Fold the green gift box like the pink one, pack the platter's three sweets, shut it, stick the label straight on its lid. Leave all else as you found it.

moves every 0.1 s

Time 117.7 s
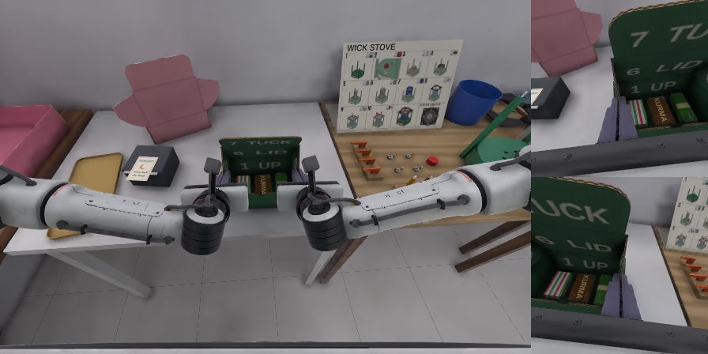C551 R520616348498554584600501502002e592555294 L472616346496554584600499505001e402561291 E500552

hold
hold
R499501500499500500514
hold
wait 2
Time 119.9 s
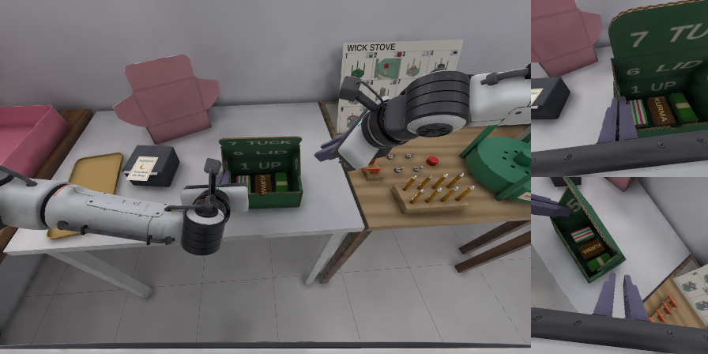C551 R532592345474584548559475576020e613513278 L472616346496554584600499505001e402561291 E500552

R491471520490474485540e474478515
R483468528490474485540e465493527
R475469530490474486522e452499535
R464475525491475487500e439498535
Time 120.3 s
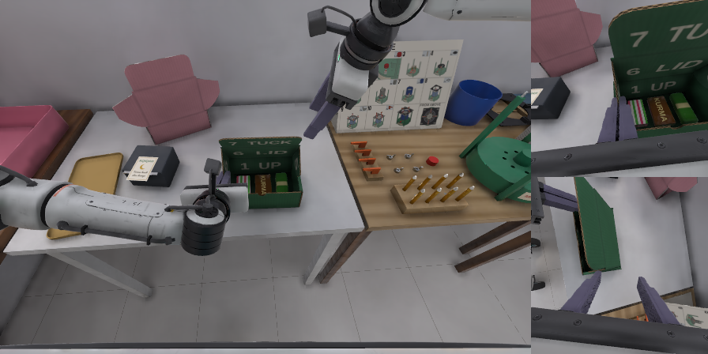C551 R523578357478594525520480596074e597507289 L472616346496554584600499505001e402561291 E500552

R454485517492479489500e431499531
R443498505495485491500e432503524
R444509494498490494500e445505515
R468515484499495497500e478502504
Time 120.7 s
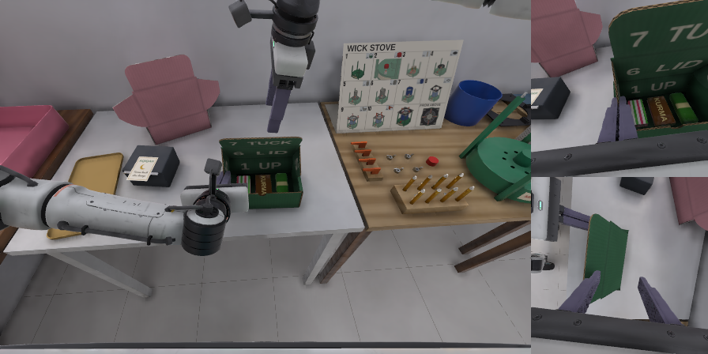C551 R501579357486598513496487599074e569509300 L472616346496554584600499505001e402561291 E500552

R492516479e505498498
R503517480500501501500 L500501501
R503520482498500500500
R502525486496500500500
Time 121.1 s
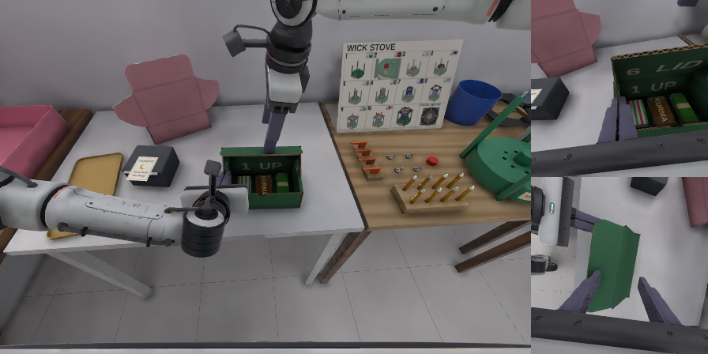C551 R500586349486598511496488599074e571509300 L473616346497553585600499504001e402561291 E500552

R502528490495500500500
R502527496496500500500
R501525501497500499500
R501522504
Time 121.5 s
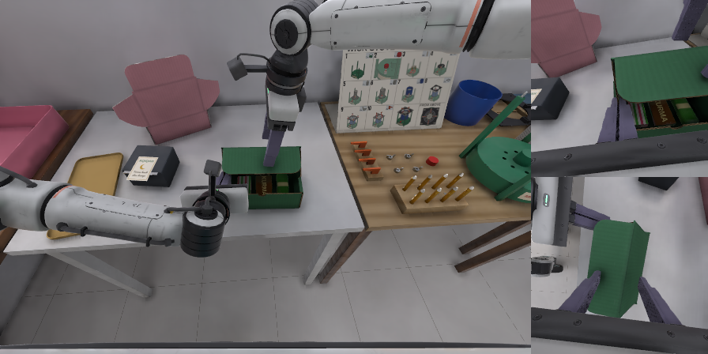C551 R500596348486599506497493600074e571515302 L472616346497553584600499504001e402561291 E500552

R501516504e496506502
R501503500499500500500e499499500
R501492497498500500500e501494498 L498500501499499501514
R501486497498500500500e501494498
